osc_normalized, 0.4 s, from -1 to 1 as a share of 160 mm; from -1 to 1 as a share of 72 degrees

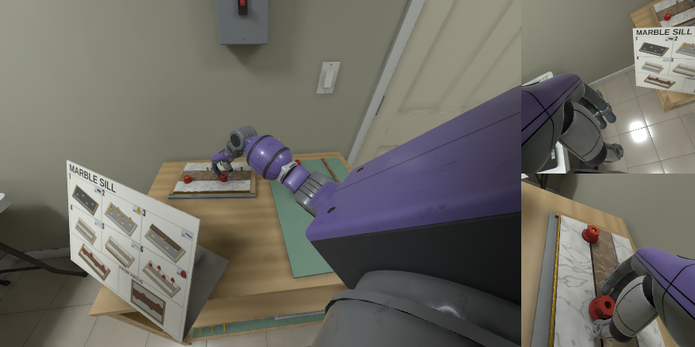R 596 -367 51, -1 -1 -100, 98 21 -1, 34, tips 15 22 124, 24 71 125, 6 71 125, -10 41 65. L 558 292 503, -37 21 -91, -79 44 42, 30, tips 15 -24 125, 23 -69 125, 6 -69 125, -10 -40 66. Base. Head -49 41. Camera 128 -63 535, 50 -56 -66, -75 -66 0

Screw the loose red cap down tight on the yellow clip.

[0.003, -0.007, 0.001, -0.002, -0.003, 0.493, 0.27, 0.000, 0.000, 0.000, 0.000, 0.000, 0.000, 0.000, 0.000, 0.000, 0.000, 0.000, 0.000, 0.000, 0.000, 0.000, 0.000, 0.000, 0.000, 0.38, 0.000, 0.000, 0.000, 0.000, 0.000, 0.000, 0.000, 0.000, 0.000, 0.000, 0.000, 0.000, 0.000, 0.000, 0.000, 0.000, 0.000]
